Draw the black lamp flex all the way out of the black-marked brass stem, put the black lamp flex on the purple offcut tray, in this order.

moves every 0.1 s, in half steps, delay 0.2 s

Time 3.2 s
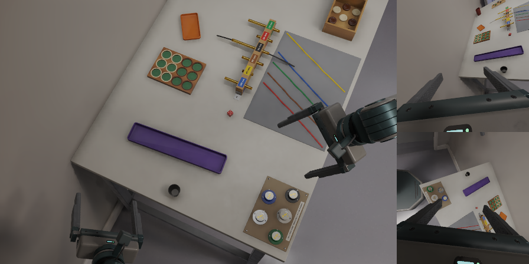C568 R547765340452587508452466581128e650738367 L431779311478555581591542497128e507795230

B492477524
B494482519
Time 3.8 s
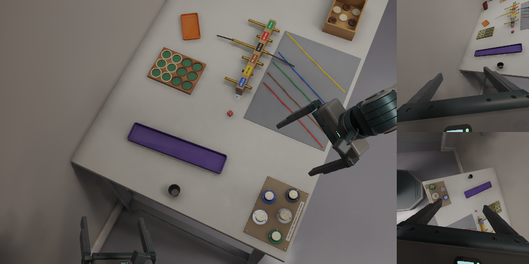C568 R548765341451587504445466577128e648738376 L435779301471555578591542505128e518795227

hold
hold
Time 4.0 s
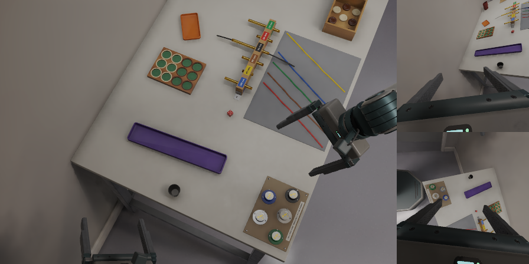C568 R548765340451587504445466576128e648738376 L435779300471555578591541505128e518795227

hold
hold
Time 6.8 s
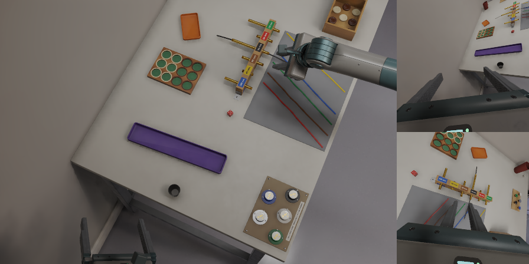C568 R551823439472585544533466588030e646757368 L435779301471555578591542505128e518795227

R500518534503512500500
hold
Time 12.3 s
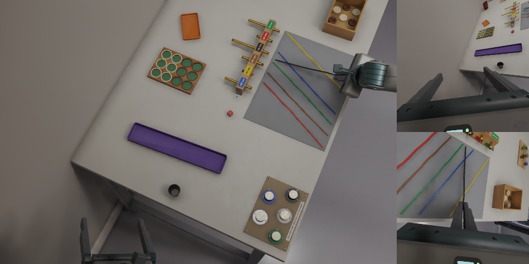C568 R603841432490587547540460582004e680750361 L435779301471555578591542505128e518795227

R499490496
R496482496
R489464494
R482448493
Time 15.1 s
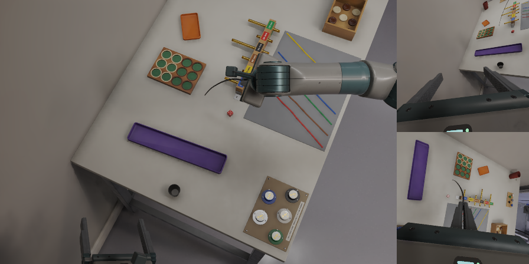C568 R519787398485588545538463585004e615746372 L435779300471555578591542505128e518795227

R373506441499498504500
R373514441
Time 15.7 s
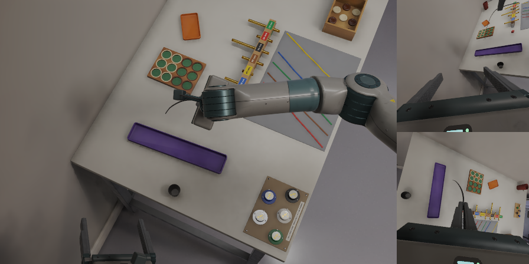C568 R485791383483588544537465586004e580743359 L435779300471555578591542505128e518795227

R415534461500498503500
R432528470
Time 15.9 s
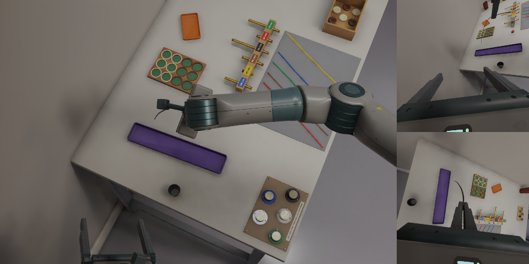C568 R476794379483588543537465586004e572742354 L435779300471555578591541505128e518795227

R453520479e454486464
R470512485e469482478
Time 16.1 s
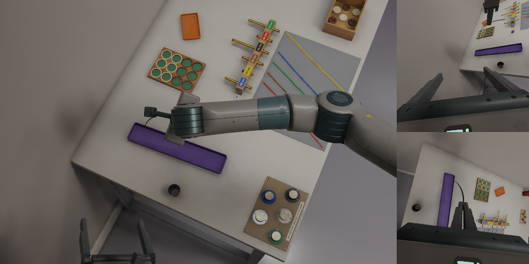C568 R469797376483588543537465586004e566742349 L435779300471555578591541505128e518795227

R486506492
hold
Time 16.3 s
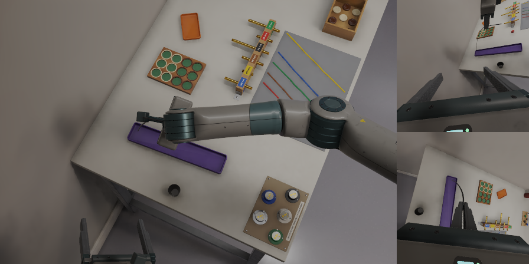C568 R466798375482588543537465586004e565741347 L435780300471555578591541505128e518795227

hold
R501498499
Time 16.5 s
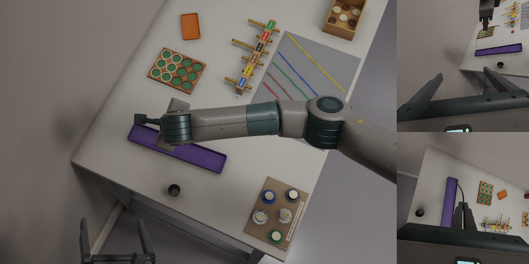C568 R465799375482588544537465586004e563740347 L435779300471555579591541505128e518795227

hold
hold
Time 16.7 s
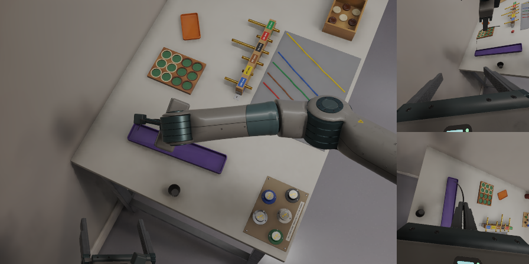C568 R465799375482588543537465586004e563740347 L435779300471555579591541505128e518795227

hold
hold
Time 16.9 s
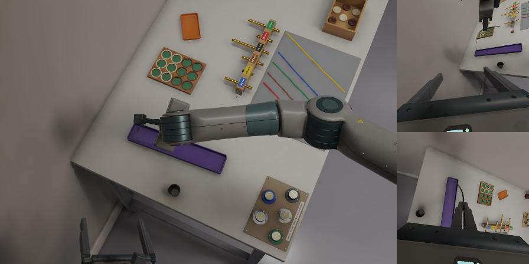C568 R465799375482588543537465586004e563740347 L435779300471555579591541505128e518795227

R501508499
R500522500
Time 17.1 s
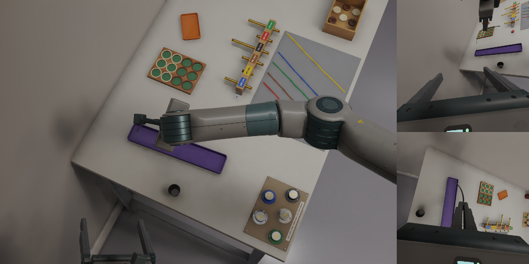C568 R465799375482588543537465586004e563740347 L435779300471555579591541505128e518795227

R504546501499498501500
R513564498497498503500
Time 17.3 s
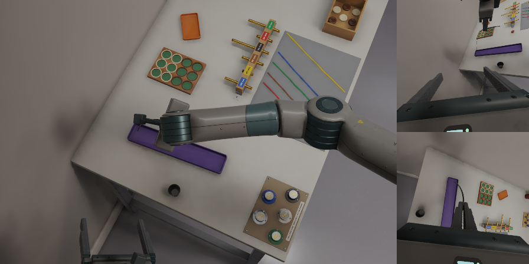C568 R465800375482588543537465586004e563740346 L435779300471555579591541505128e518795227

R531576491494498509500
R546580484492498511500
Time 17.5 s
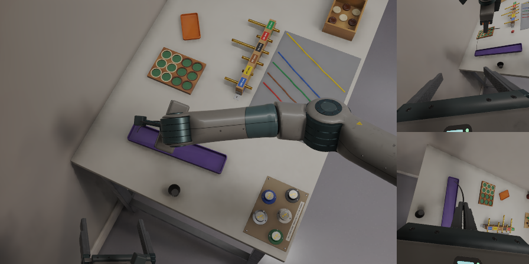C568 R465805375481588543537466587004e563742346 L435779300471555579591541505128e518795227

R559582477489498514500
R562580477487498513500
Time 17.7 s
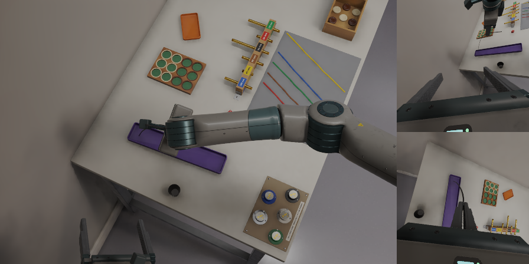C568 R467810374479589542537468587004e565744346 L434780300471555579591541505128e518795227

R559582477487498513500
R552582478487498513500
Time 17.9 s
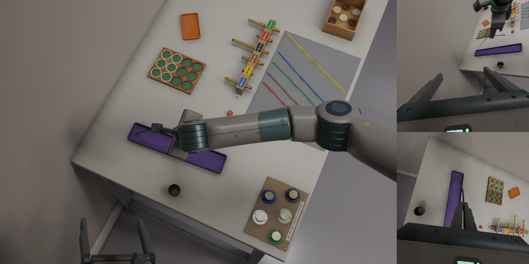C568 R473819372475589538538473588004e575753350 L435779300471555579591541505128e518795227

R545582480487498513500
R537578483489498511500
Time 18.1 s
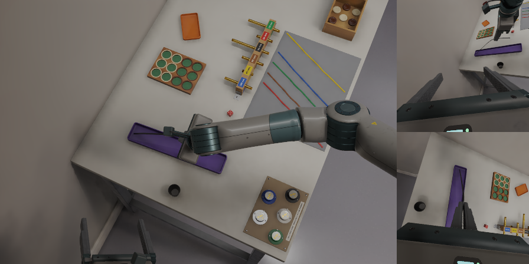C568 R476824371472589536538476589004e578755351 L435779300471555579591541505128e518795227

R530572487490498510500
R524568490490500510500
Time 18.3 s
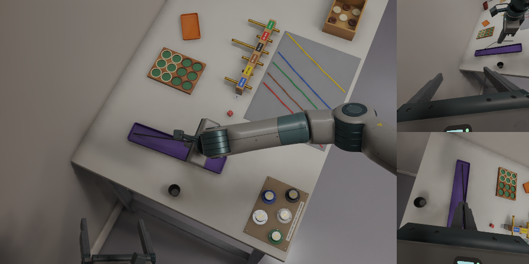C568 R480831369469589532538481590004e584760352 L435779300471555579591541505128e518795227

R518562490492500509500
R515558493492500509500
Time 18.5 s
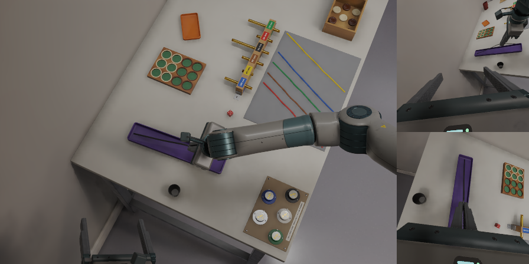C568 R482837368466589530538484591004e588763352 L435779300471555579591541505128e518795227

R511548494
R510538496496498504500
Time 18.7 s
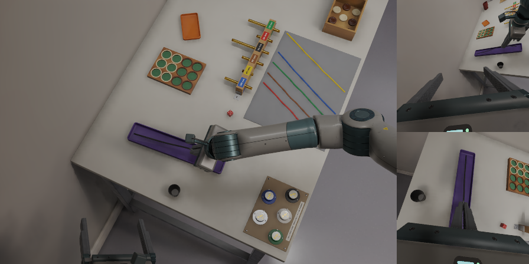C568 R483843367464589527539488591004e592767350 L435779300471555578591541505128e518795227

R507522496
hold
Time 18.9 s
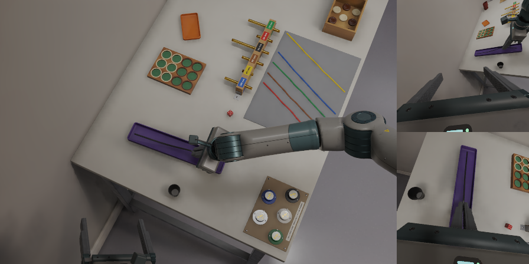C568 R484847367462589525539490592004e593769350 L435779300471555578591541505128e518795227

R503502497499500501500
hold
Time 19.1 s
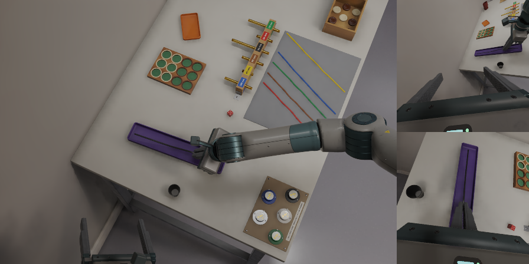C568 R485848367462589525538491592004e594770349 L435779300471555578591541505128e518795227

R501498499
hold
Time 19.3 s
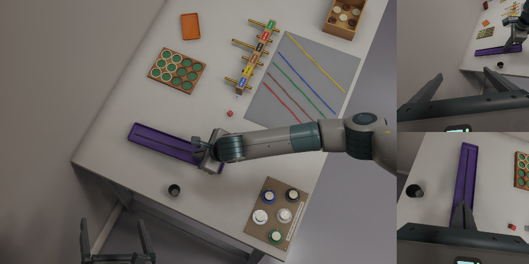C568 R484848367461589525539491592004e594770349 L435779300471555578591541505128e518795227

hold
hold
R503500500
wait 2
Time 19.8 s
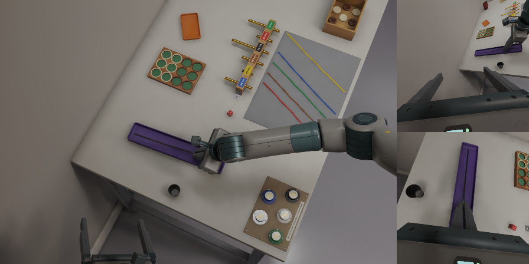C568 R485849367461589524539492592004e594770349 L435779300471555578591541505128e518795227

hold
hold
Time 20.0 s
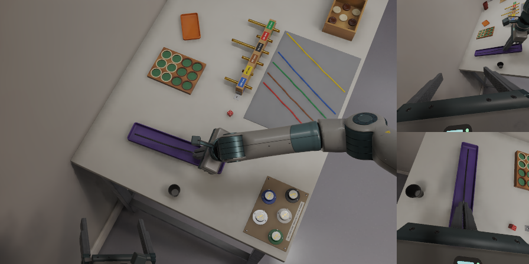C568 R485849367461589524539492592004e594770349 L435779300471555578591541505128e518795227

R501498499500500500510
hold
hold
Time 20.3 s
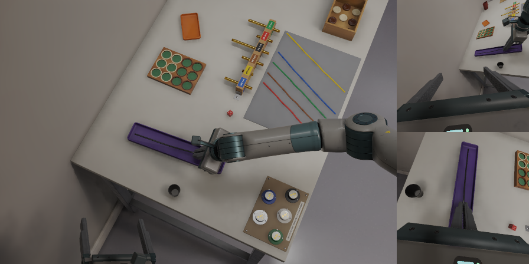C568 R485849367461589524539492592004e594770349 L435779300471555578591541505128e518795227

hold
R501492499
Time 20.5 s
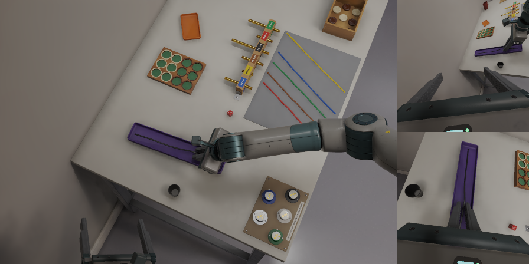C568 R485849367462589524539492592014e594770349 L435779300471555578591541505128e518795227

R501482499
R501464499
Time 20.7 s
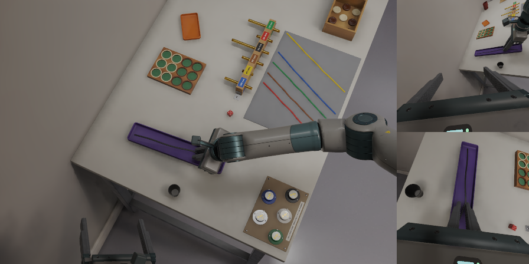C568 R485849367462589524539492592014e594770349 L435779300471555578591541505128e518795227

R503442497
R508422494
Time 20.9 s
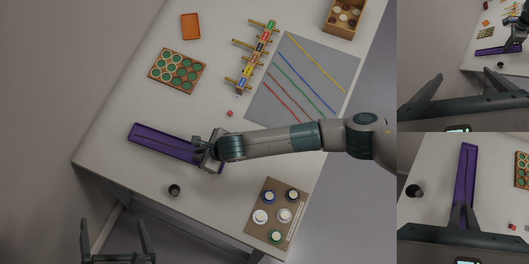C568 R485848367461589524539492592014e594769350 L435779300471555578591541505128e518795227

R518404487
R534394480500500500535
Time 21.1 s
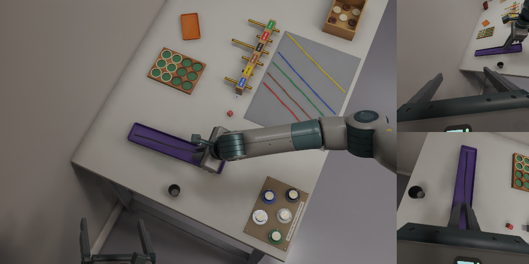C568 R485843367461589524539492592014e595768352 L435779300471555579591541505128e518795227

R546390470
R555398467500500500540
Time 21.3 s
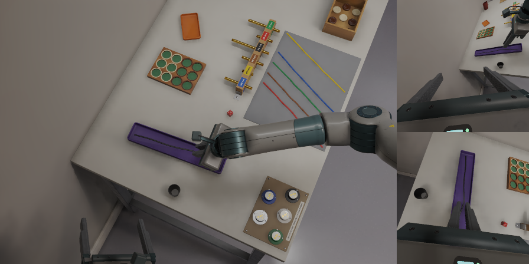C568 R486835366461589525539492592014e598765355 L435779300471555579591541505128e518795227

R553410468500500500535
R545428471500500500540
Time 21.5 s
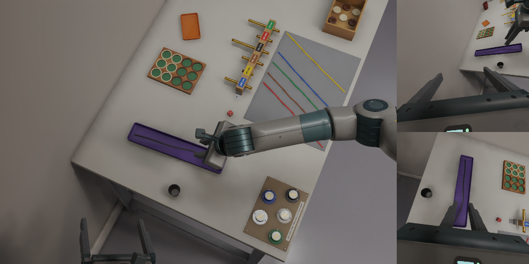C568 R490826364461589525539492592059e602763359 L435779300471555579591541505128e518795227

R532448478500500497516
R521466487
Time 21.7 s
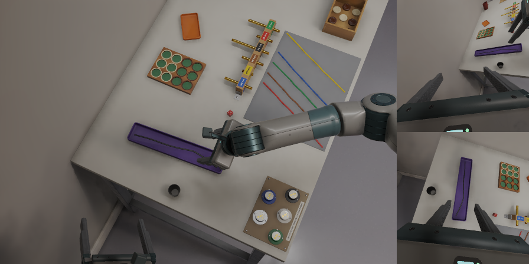C568 R494819361461589525539491592097e605762361 L435779300471555579591541505128e518795227

hold
R504492496500500500500
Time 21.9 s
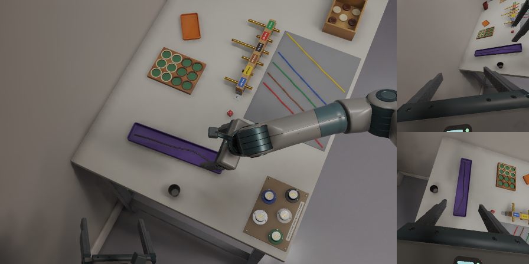C568 R497815360461589525539491592100e606761362 L435779300471555579591541505128e518795227

hold
hold
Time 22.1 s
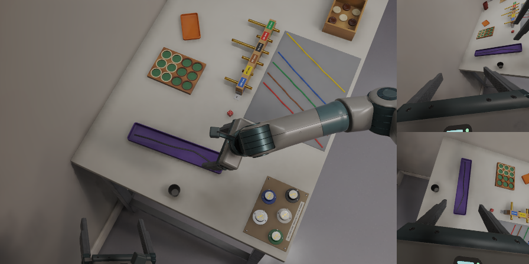C568 R497814359462589525539491592100e606760362 L435779300471555578591541505128e518795227

hold
hold
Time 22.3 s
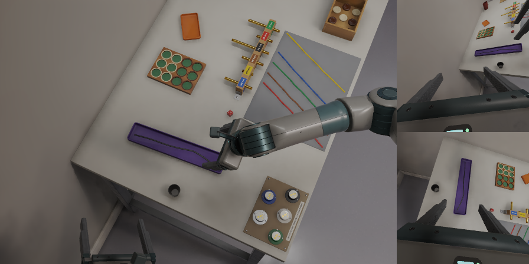C568 R497814359461589525539491592100e606760362 L435779300471555578591541505128e518795227

hold
hold
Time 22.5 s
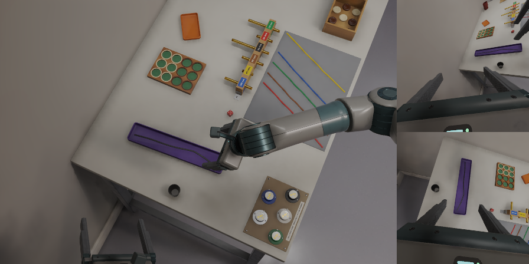C568 R497814359461589525539491592100e606760362 L435779300471555578591541505128e518795227

hold
hold
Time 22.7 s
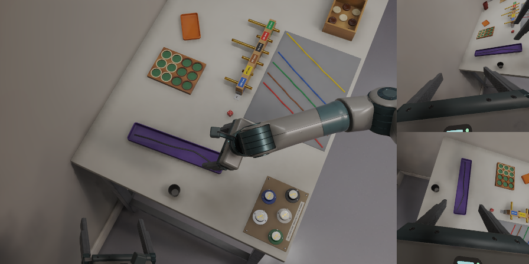C568 R497814359461589525539491592100e606760362 L435779300471555578591541505128e518795227

hold
hold
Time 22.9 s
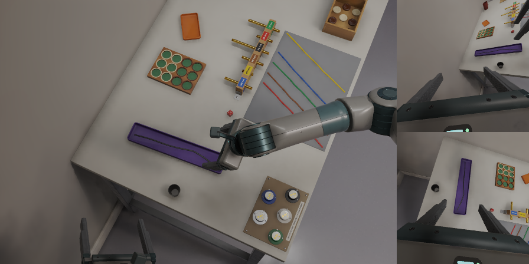C568 R497814359461589525539491592100e606760362 L435779300471555578591541505128e518795227

hold
hold
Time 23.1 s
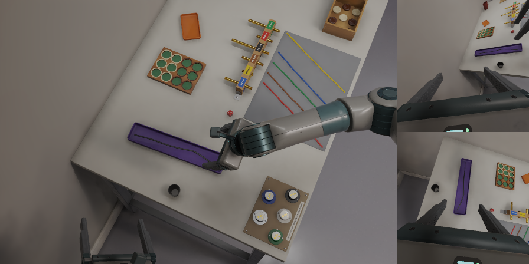C568 R497814359461589525539491592100e606760362 L435779300471555578591541505128e518795227

done
